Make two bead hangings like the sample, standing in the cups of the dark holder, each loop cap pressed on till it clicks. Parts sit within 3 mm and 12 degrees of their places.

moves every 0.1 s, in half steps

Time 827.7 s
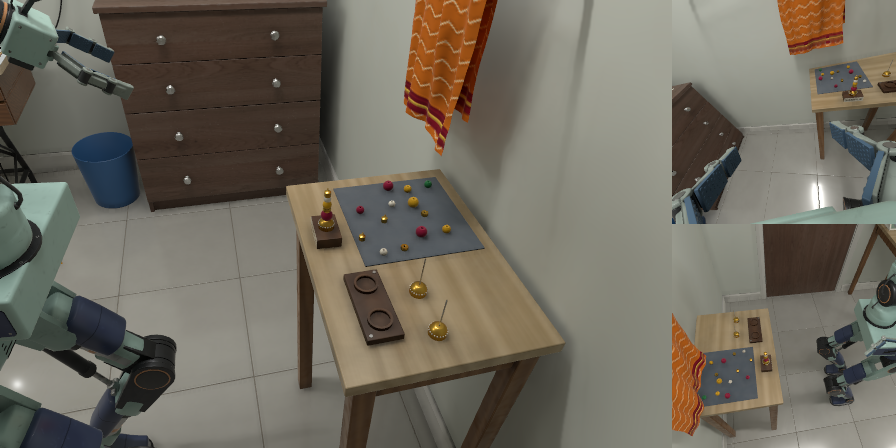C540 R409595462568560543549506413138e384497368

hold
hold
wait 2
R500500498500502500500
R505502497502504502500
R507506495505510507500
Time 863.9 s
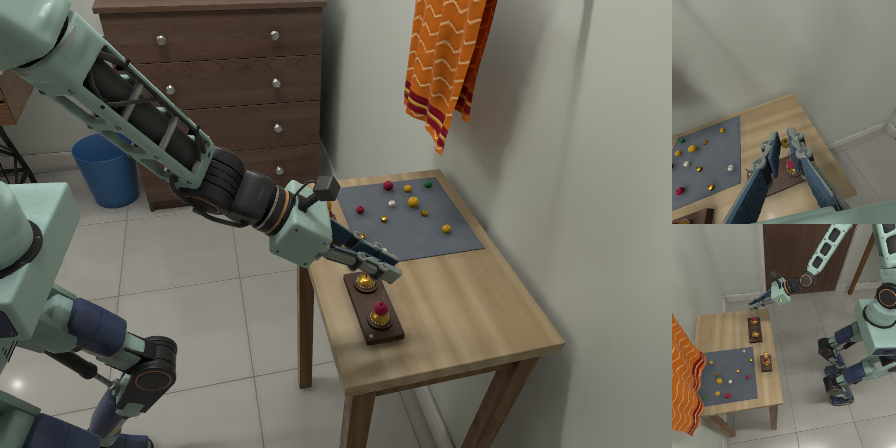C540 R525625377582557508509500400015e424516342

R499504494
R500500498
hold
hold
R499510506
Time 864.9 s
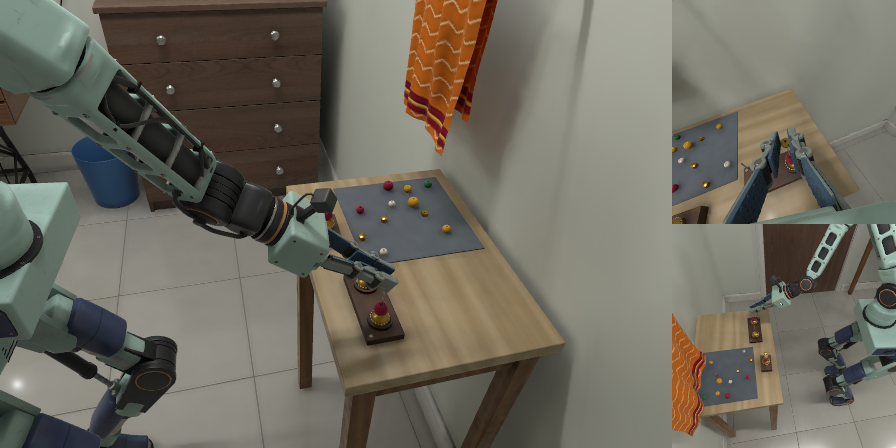C540 R525630378582557508509500400015e428519340

R500510500
R500510500
R500514500
R500518500
R500524500
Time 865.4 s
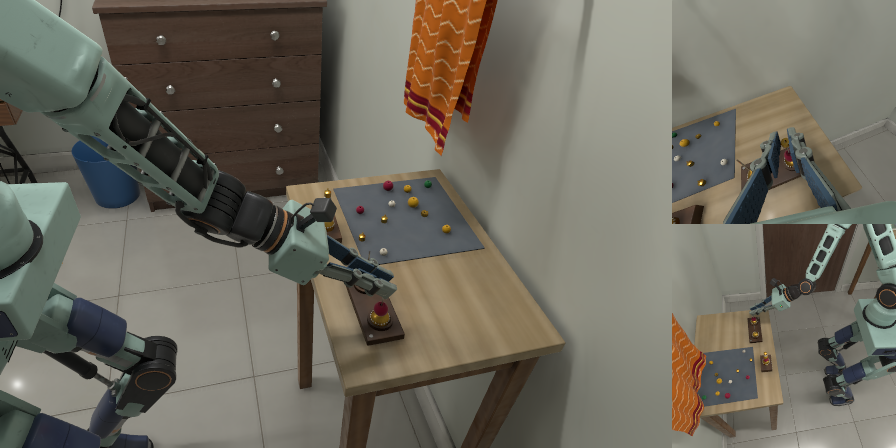C540 R525634378582557508509500400015e431522338

R500530500e525522496
R500532500e525524494
R500528502
R500522500
R500514500
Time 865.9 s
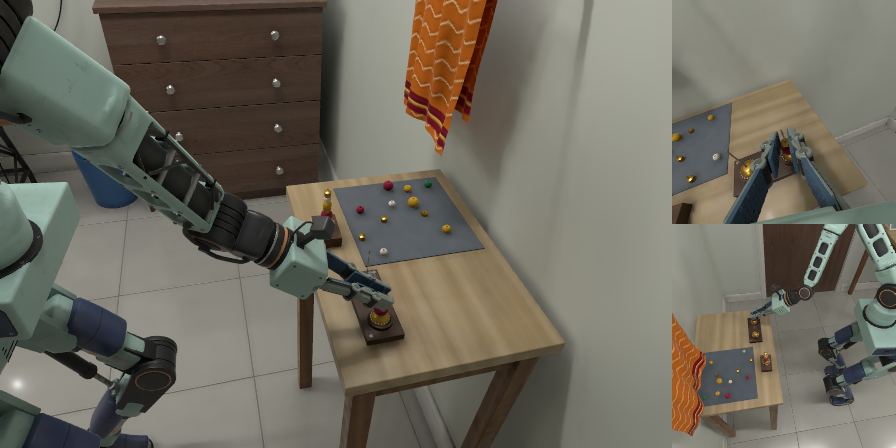C540 R525642378582557508509500400015e436528336

hold
R498502500
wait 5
R500502500
hold
hold
R500502500500500500513
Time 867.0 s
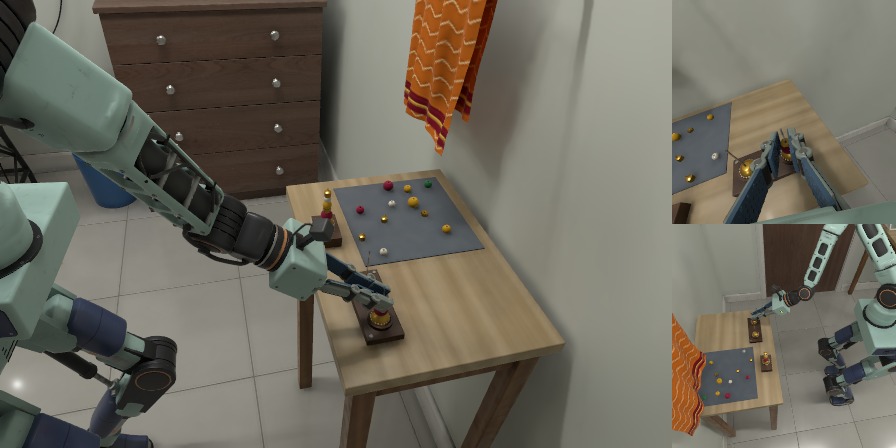C540 R525642378582557508509500400015e437529335

hold
hold
hold
hold
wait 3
R494486499500500500503
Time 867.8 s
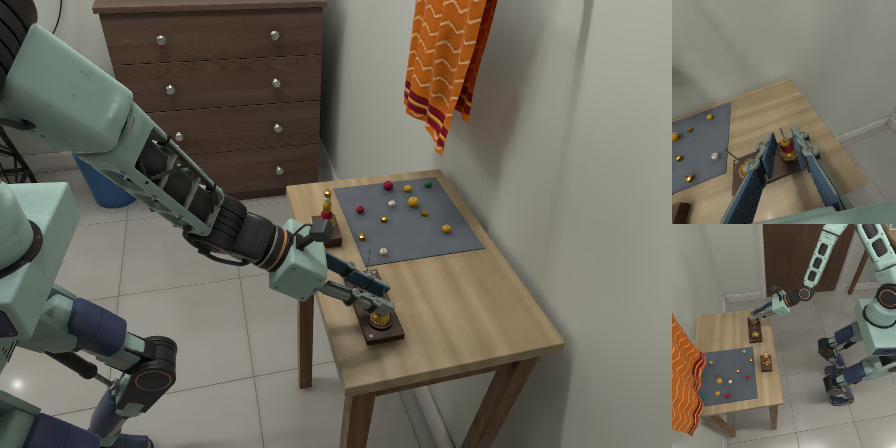C540 R525642378582557508509500400028e437529335

R486472498
R478454500
R476444508500498500500
R490446537500492502500
R509458568500486502500
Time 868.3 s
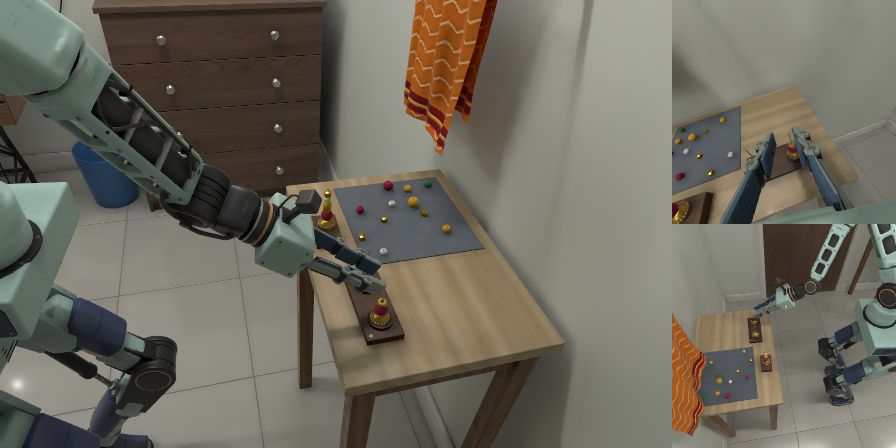C540 R520630381581557510512500401031e427518341

R528482588498484502500
R541502592498484502500
R552518590500486502500
R557524583500486502500
R560530577499484504500
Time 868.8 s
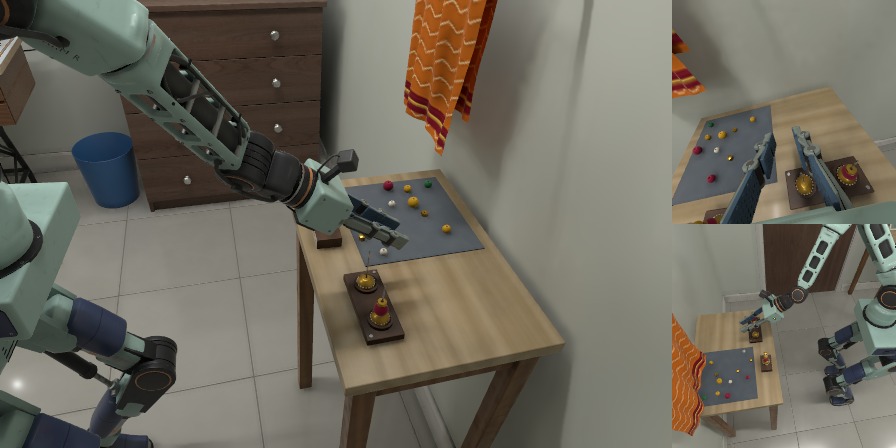C540 R532631405578559521526499403031e439522350

R563532573500484502500
R565536570500484502500
R566538568500484502500
R566538568500486502500
R564538564498488502500
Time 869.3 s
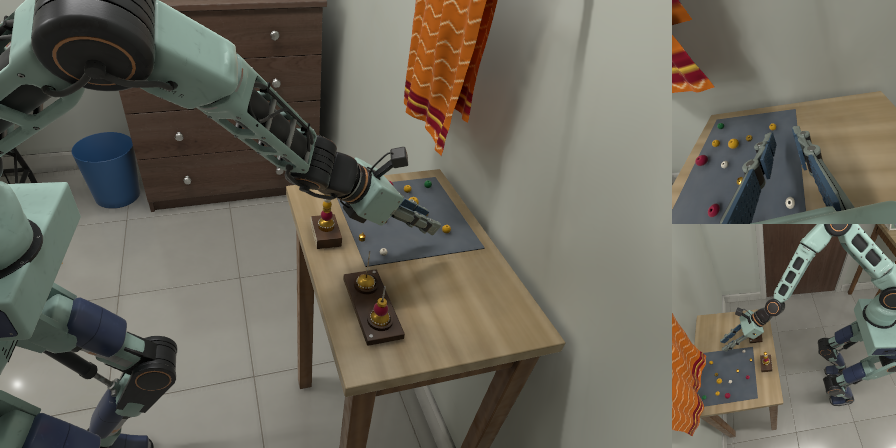C540 R550640425572561532540500408031e454536360

R554532554498492500500e537544547
R542528542500496500500e528536541
R528522529e519528530
R519516519e513522518
R509508508e507512507
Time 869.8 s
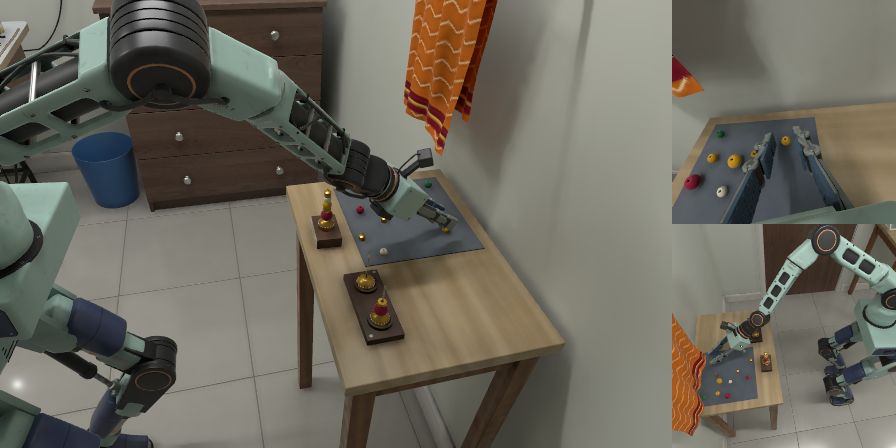C540 R561647436571562534544500410031e462545370

R504502501e502504502
hold
hold
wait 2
R504510503
R509520506
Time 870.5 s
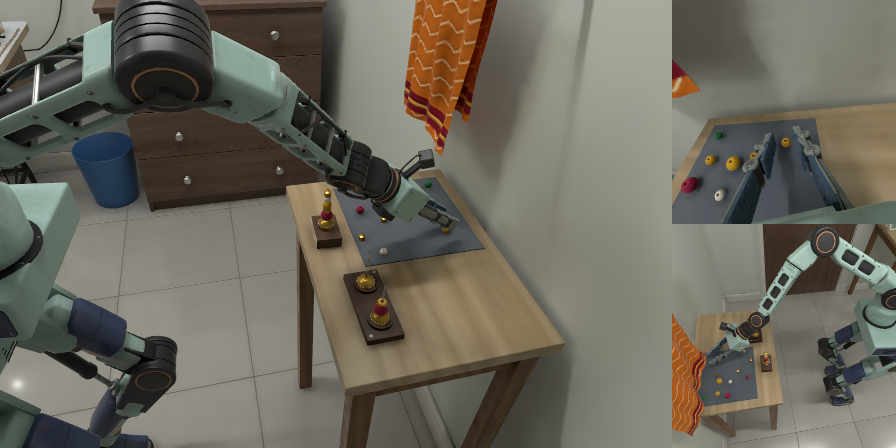C540 R561648436571562534544500410031e462546370

R513526508
R511524506
R507518505
R504510503
hold
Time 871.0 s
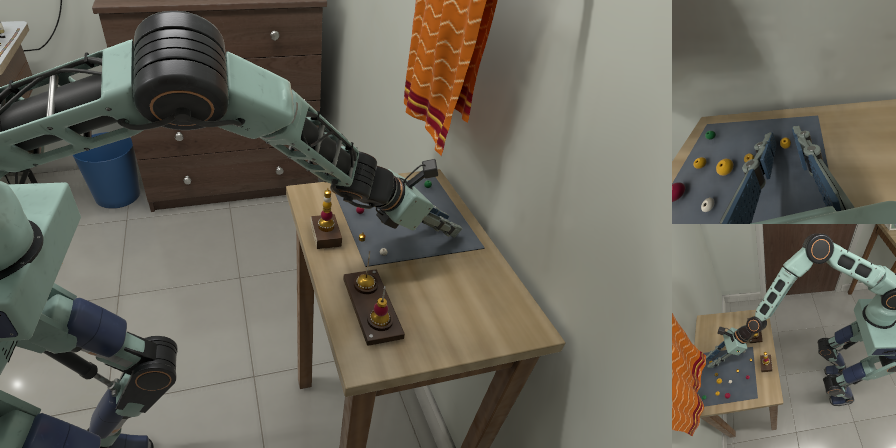C540 R564654438571562534544500410031e465552372

hold
R500500500
hold
R502500500500500500482
hold
R500500500
hold
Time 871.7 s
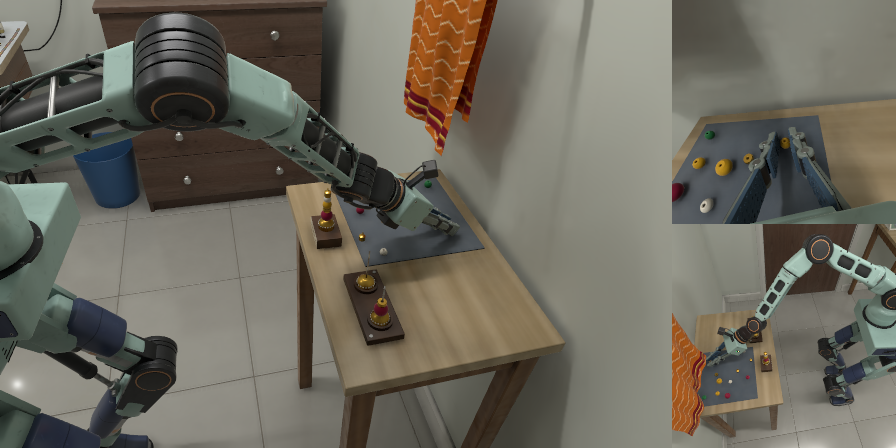C540 R564654438571562534544500410017e465552372

hold
hold
R500498500500500500495
R496490499
R493482495
R487470484
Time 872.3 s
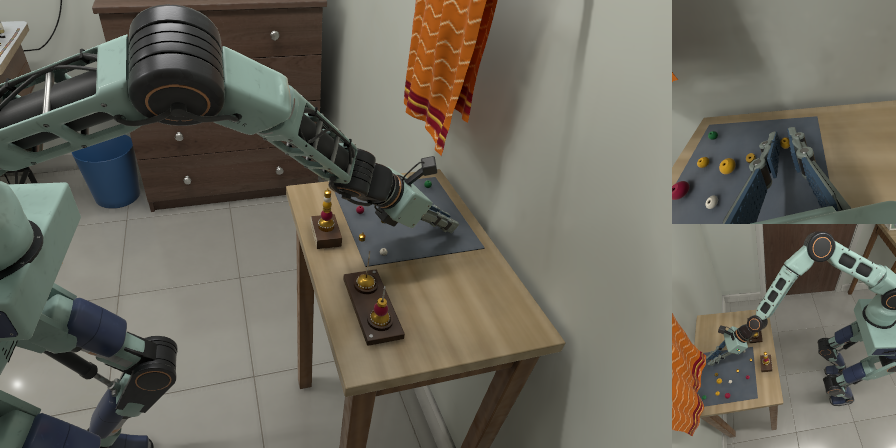C540 R563651437571562534544500410017e464550371

R479462470500502500500
R468460450500506500500
R460460436500512500500e463444467
R456460426500516500500e457440468
R454462423500516500500e454442470
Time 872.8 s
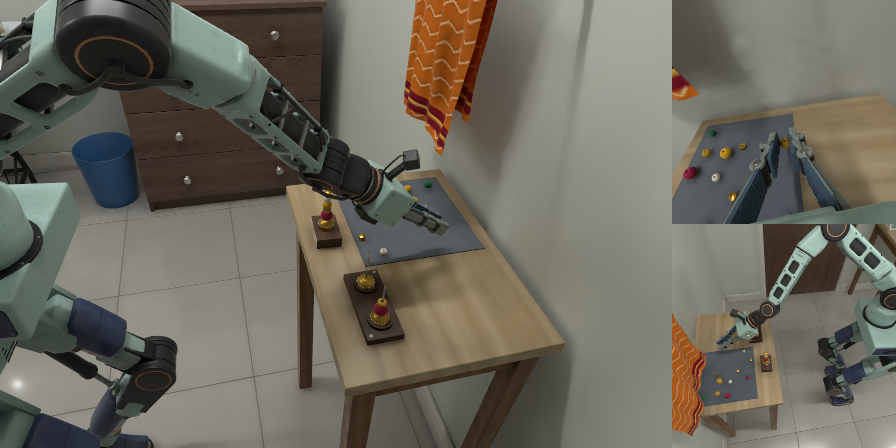C540 R554641423574561528536500407017e455537362

R454464421500516500500
R454464421500516502500
R454466421500516502500
R455466419500516500500
R453466419500516500500
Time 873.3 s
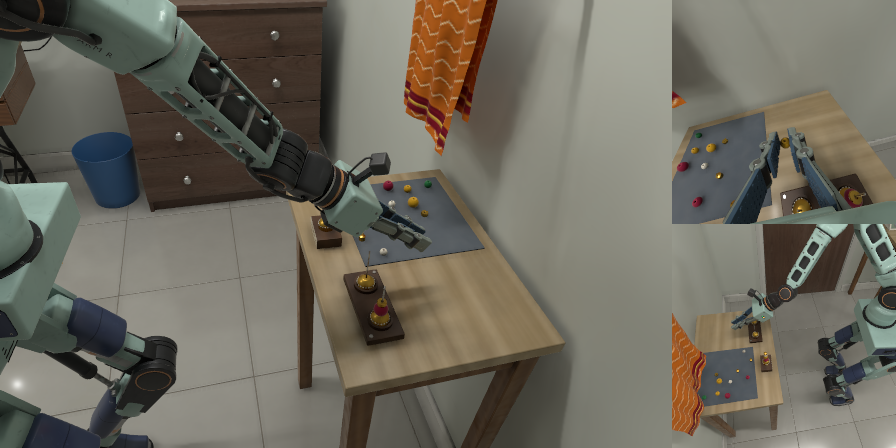C540 R539630399577561516520500402017e441523354

R453468419500516500500
R454470421500516500500
R457474428502514502500
R466484439500510502500
R472494451
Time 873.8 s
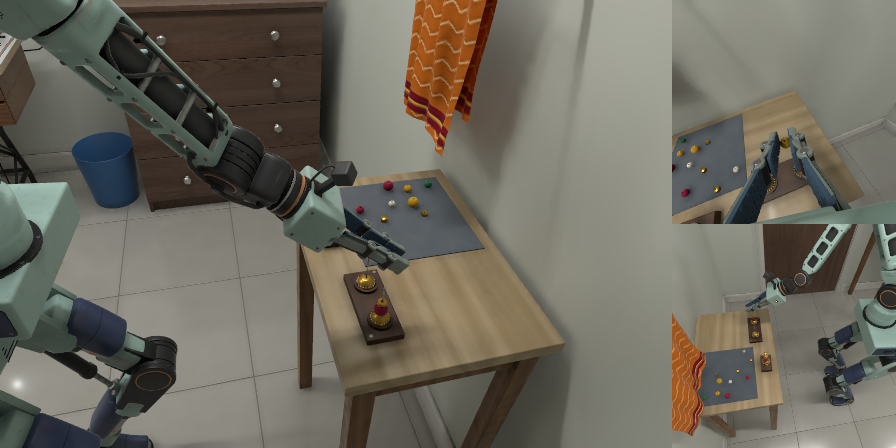C540 R528624382578562507509500400017e425513350

R481502466
R489504480
R495504491
hold
hold
R499512504
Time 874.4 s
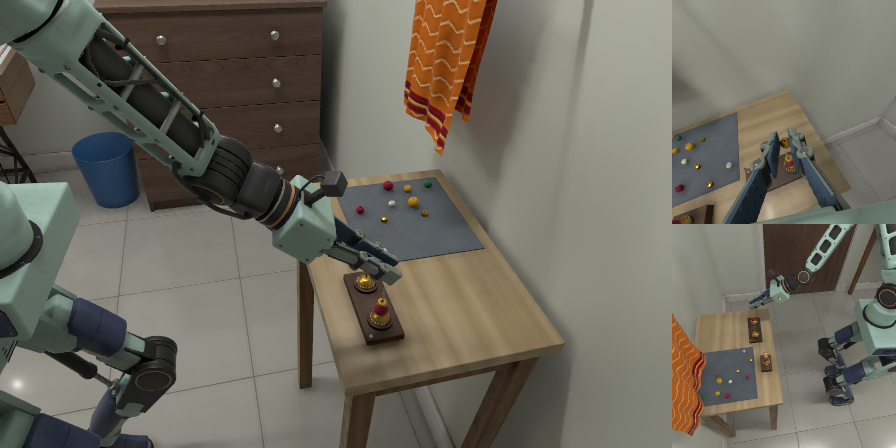C540 R525624377578562507509500400017e422512347

R499522508
R499524508
R497520506
R498516502
R500512500
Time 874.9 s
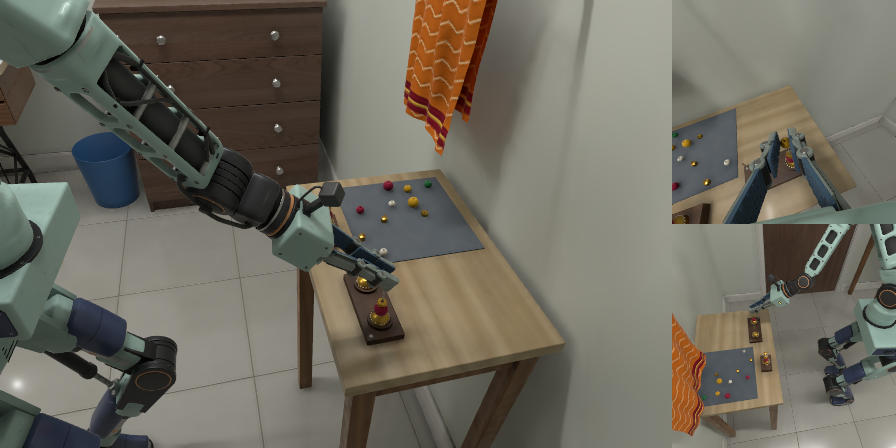C540 R525629378579562507509500400017e427516345

R500510500
R500508500
R500510500
R500514500
R500522500
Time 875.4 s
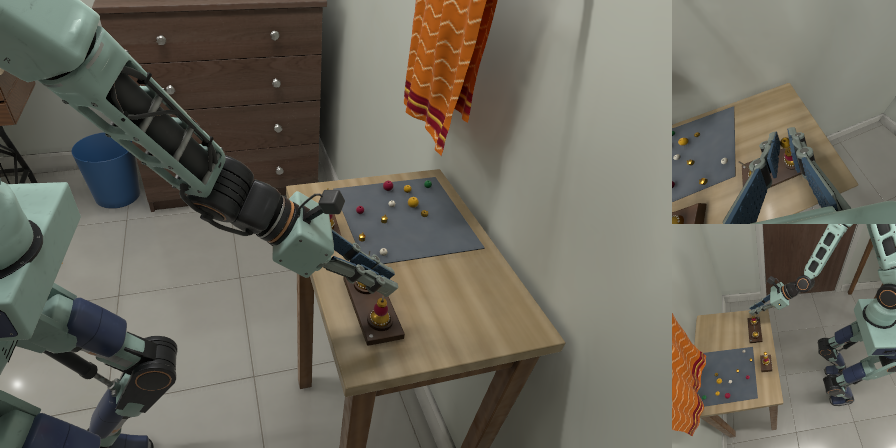C540 R525633378579562507509500400017e429518343

R500526500
R500526500
R500522500
R500518500
R500510500
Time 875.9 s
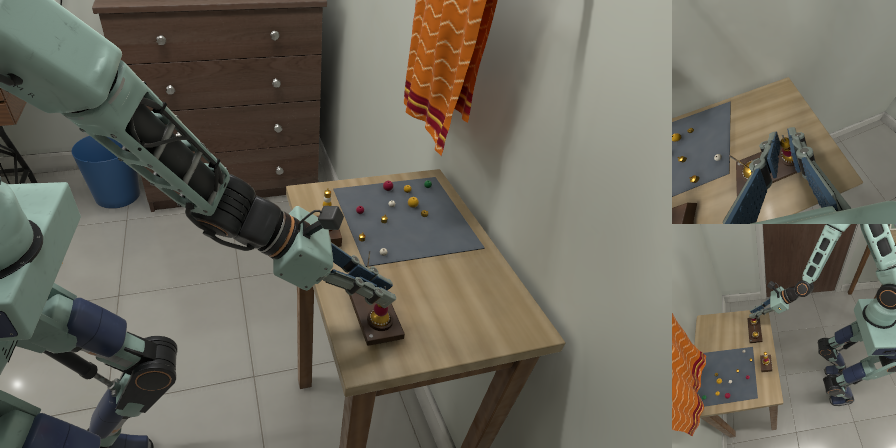C540 R525639378579561507509499400017e434523340

R500506500
hold
hold
R500502500502500500513
hold
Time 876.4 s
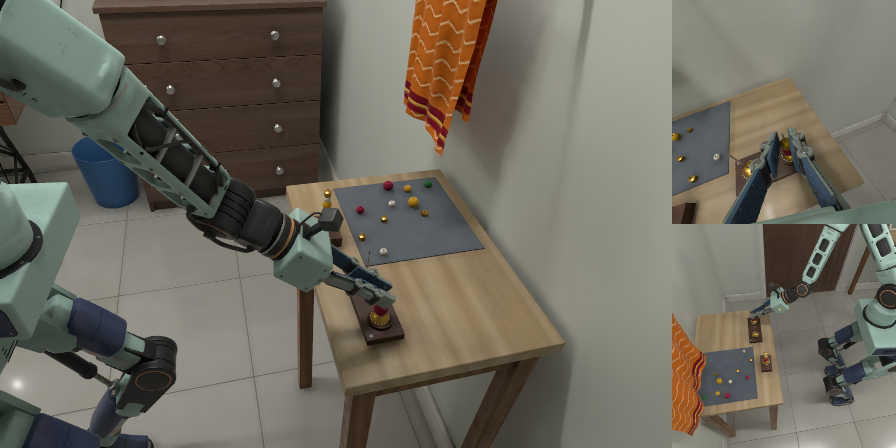C540 R525640378579561507509500400019e434524340

hold
hold
hold
hold
R494486499
R486472500e473470518
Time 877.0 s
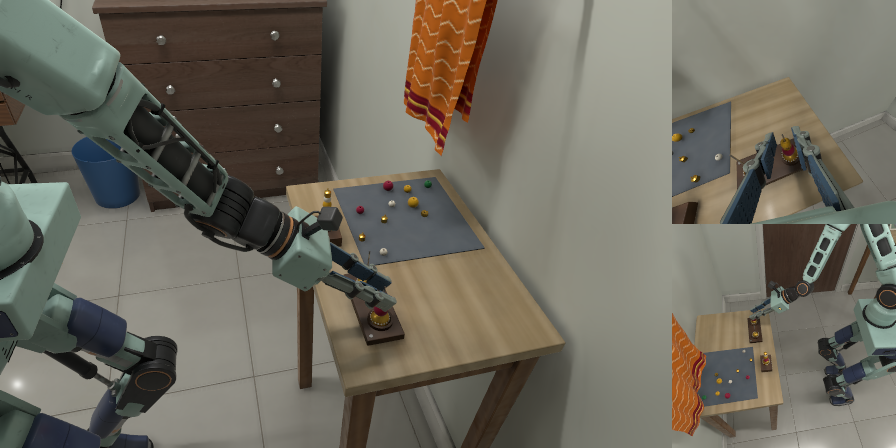C540 R525639378579561507509500400030e433523340

R479456505500496500500e460458524
R477446516500494500500e449454524
R484442544500490498500
R494448574500486498500
R500472593500486498500
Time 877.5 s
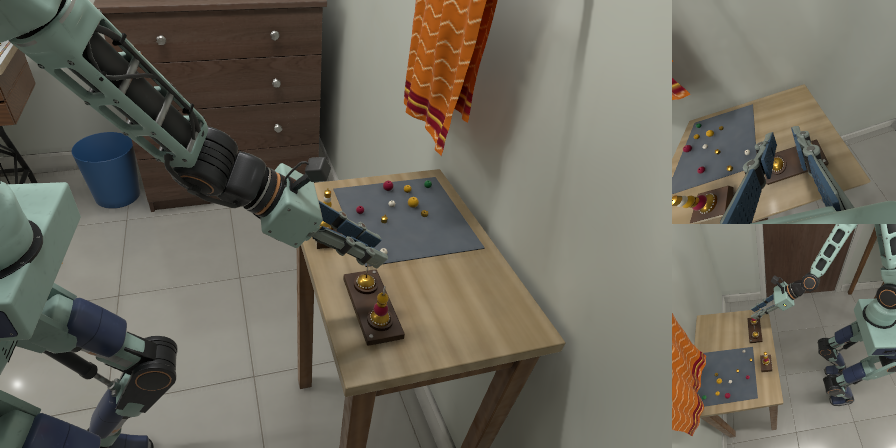C540 R520624390578560514517500402030e423512348

R503498600500484498500
R504530596500484498500
R506552584501484496500
R508568574501484496500
R514572561500486498500
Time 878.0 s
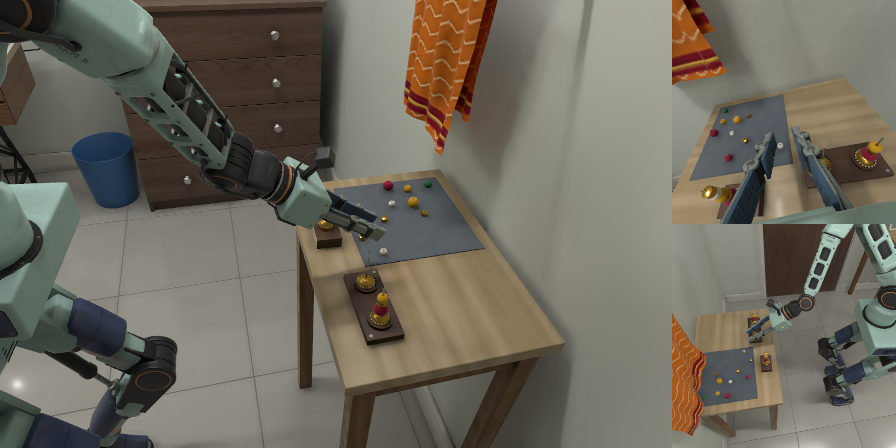C540 R522634412577559524530500405030e439522352

R517566541500490498500e567566499
R520558524502492498500e551558496
R518542511e533544495
R513530506e523530498
R506514503e510514500
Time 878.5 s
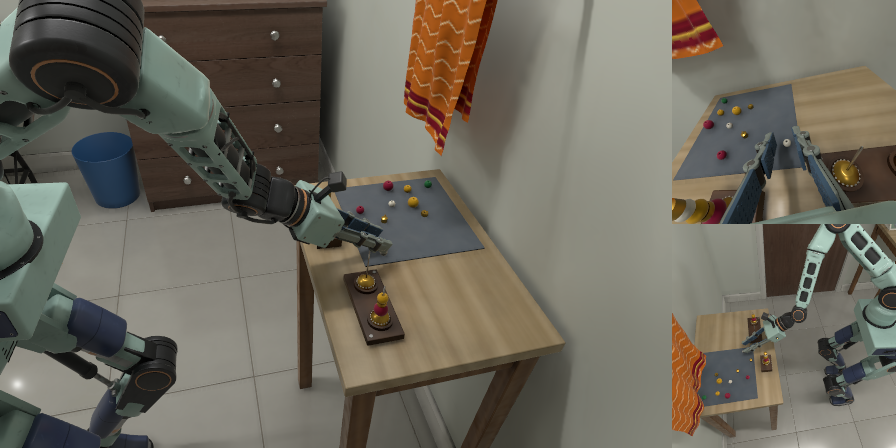C540 R527648418576558529535500407030e452536351

Re502502498
R500500498
hold
hold
hold
R500498500
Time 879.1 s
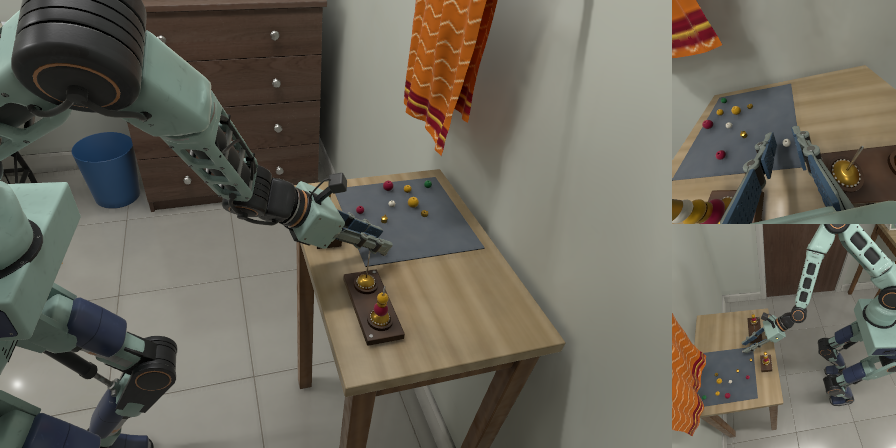C540 R527648418576558529535500406030e452537351

R502496500
hold
hold
hold
R504510503
R509522506
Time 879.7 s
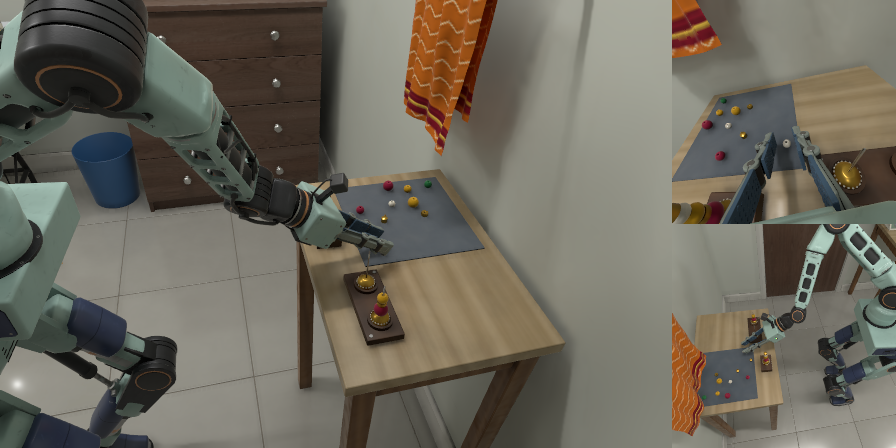C540 R528649419576558529535500406030e453537351

R511528506
R509526506
R508518503
R504512503
R502504500
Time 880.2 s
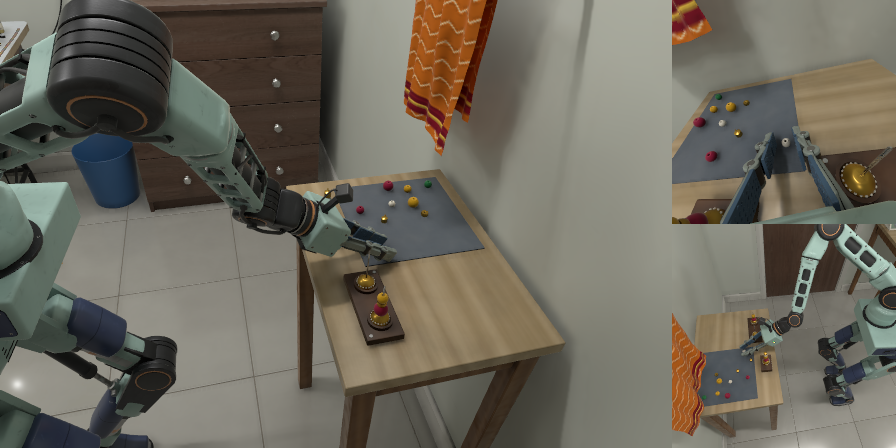C540 R530654420576558529535500407030e457543352

hold
hold
R500500500500500500480
hold
hold
hold
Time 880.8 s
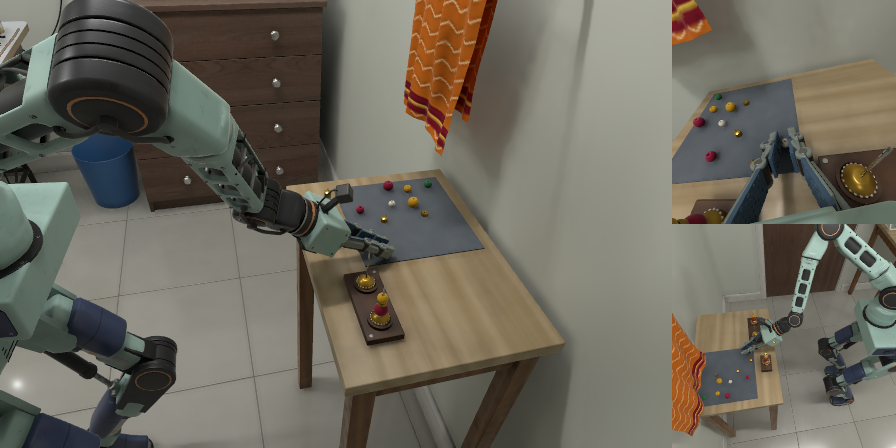C540 R530654420576558529535500407014e457543352

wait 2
R500498500500500500495
R498490498
R494480497
R491464494500502500500
R488448488500506500500
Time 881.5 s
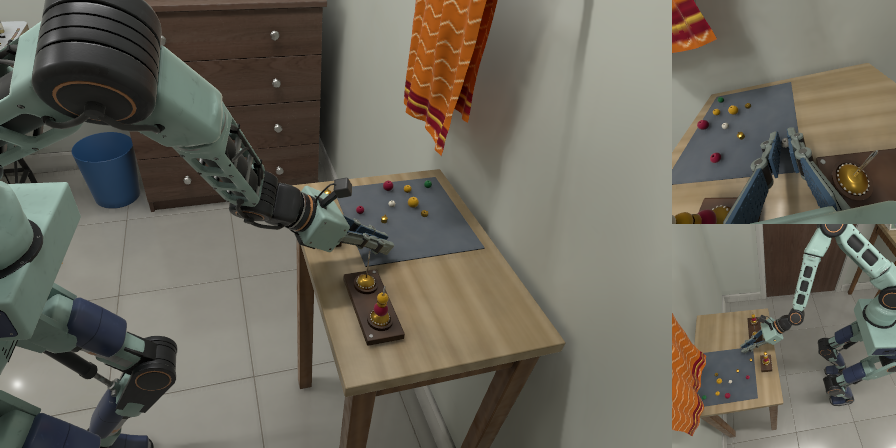C540 R529650419576558529535500406014e454539352

R489436472500510500500
R490430454500512500500
R494432438500514500500
R498436427500516500500
R499448419500518500500
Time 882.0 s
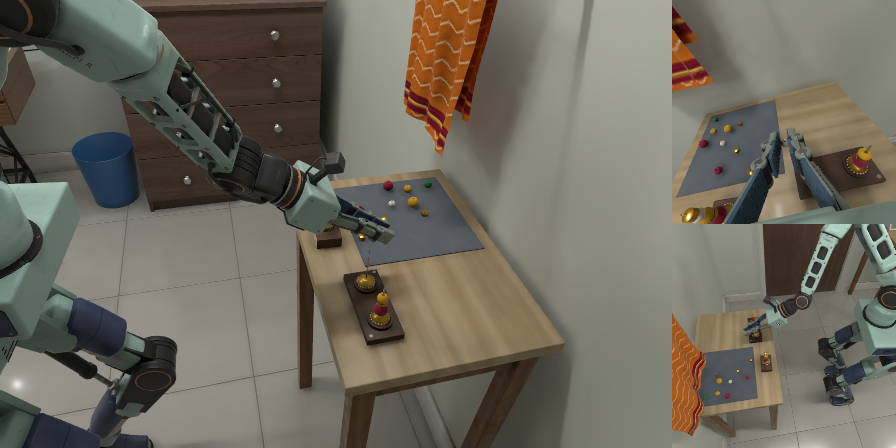C540 R526632405579558519523500403014e438521351

R499458413500518500500
R499472413500516500500
R499484413498514500500
R498496427498510500500
R497504443500506500500
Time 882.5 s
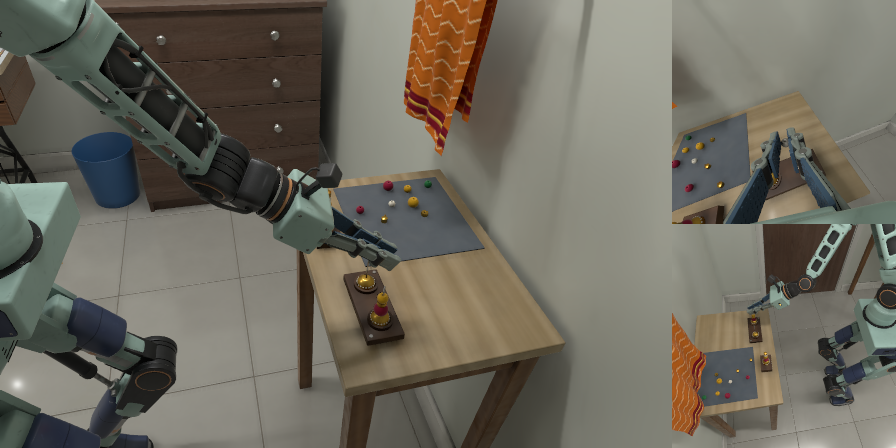C540 R525625382581558508510500401014e426514346

R496506461
R498506477
R500504490
hold
hold
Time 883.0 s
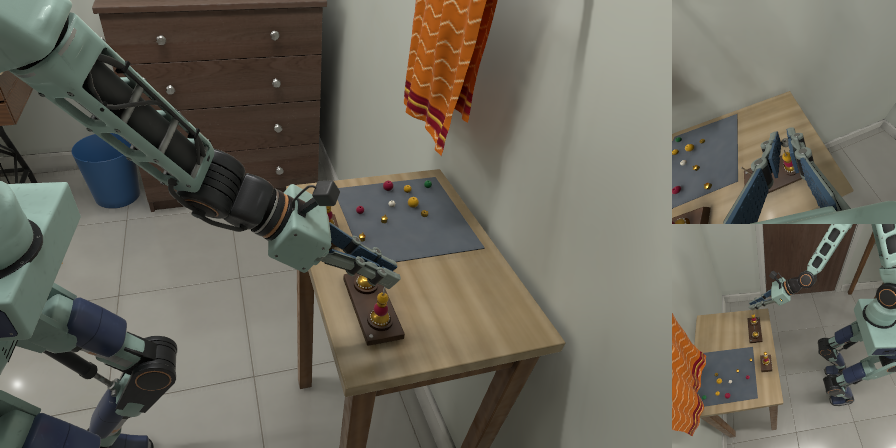C540 R525626376581558507509500400014e424515342

hold
R499508506
R498516510
R500516510e515506507
R501510506
R500510502
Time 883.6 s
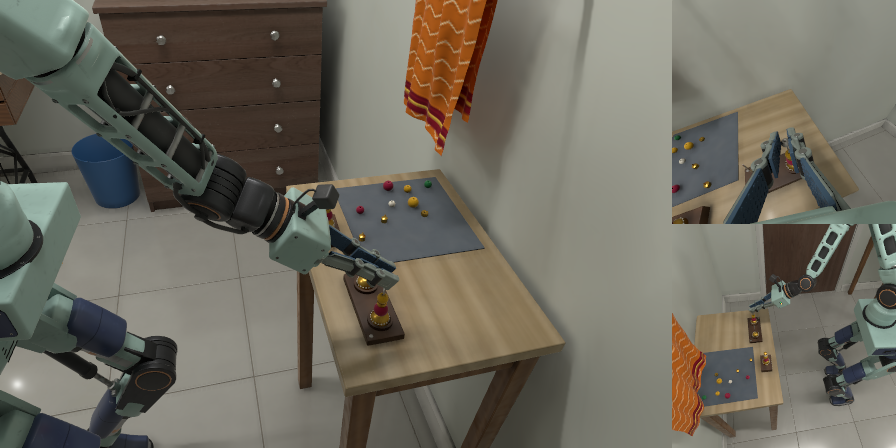C540 R525629378581558507509500400014e427517343

R500510500
R500510500
R500510500
R500510500
R500512500
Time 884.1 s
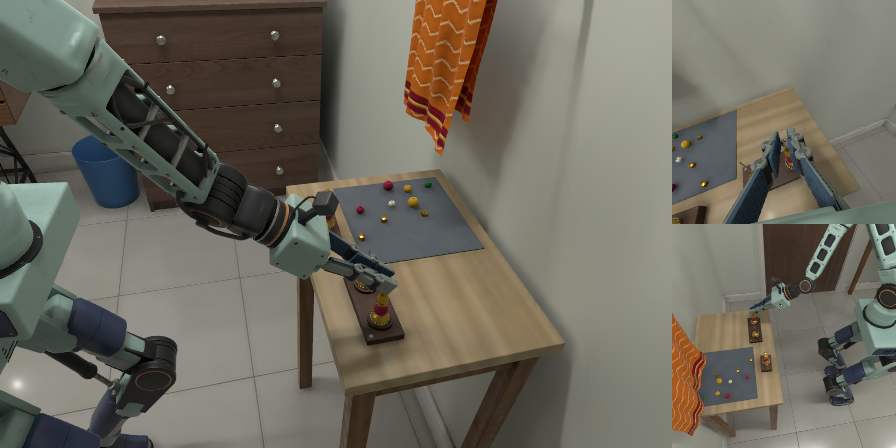C540 R525632378581558507509500400014e429519341

R500516500
R500518500
R500514500
R500510500
hold
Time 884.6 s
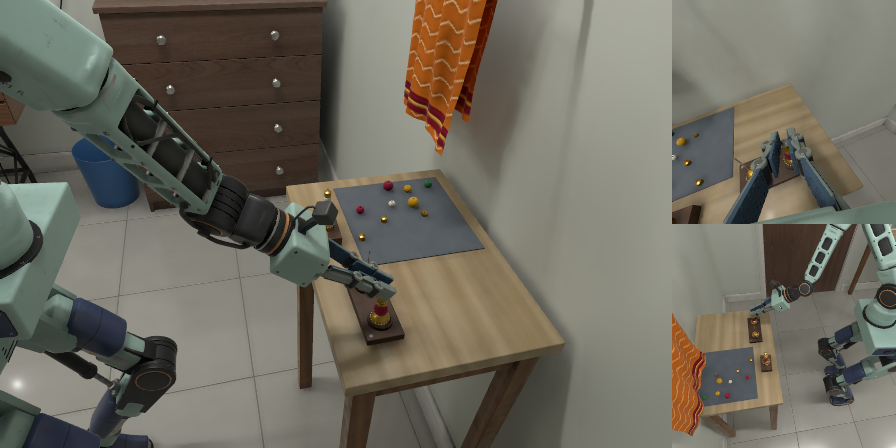C540 R525635378581558507509500400014e432522340

hold
hold
R500500500500500500513
hold
hold
hold
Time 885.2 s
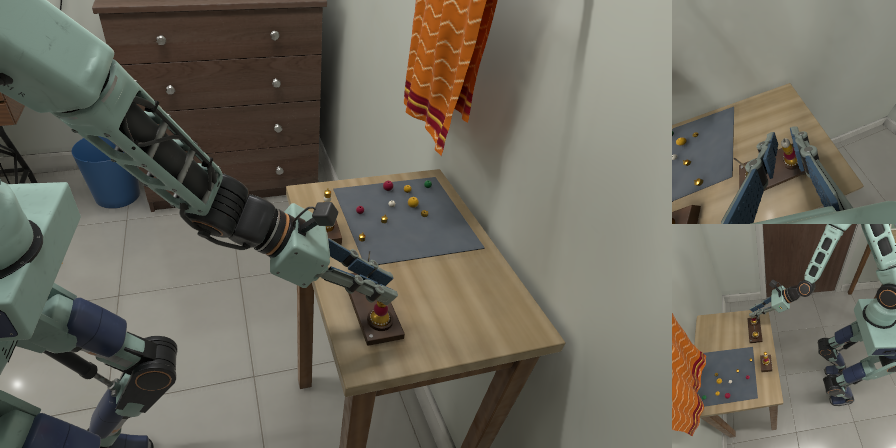C540 R525636378581558507509500400025e433522340

hold
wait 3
R490492500
R480484501
R477476514500496500500
R482474534500492500500
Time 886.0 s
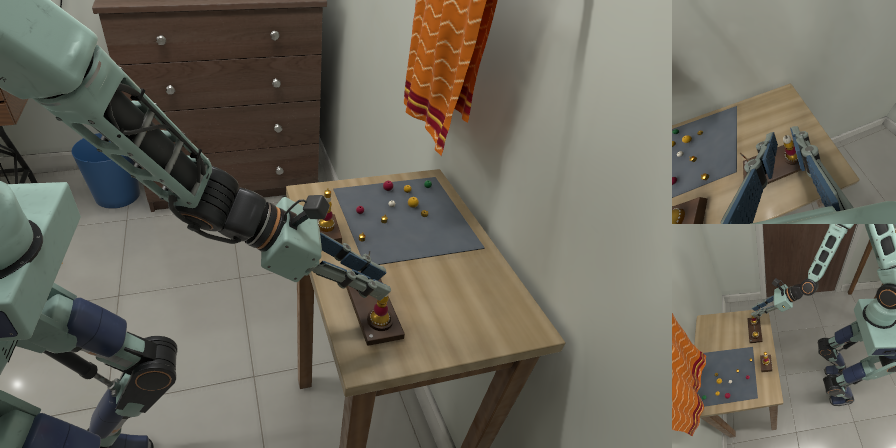C540 R522633379581558508510500401027e429519341

R492472558500480500500
R503474576500470500500
R513482581500464500500
R514492584500464500500
R516504584500464500500
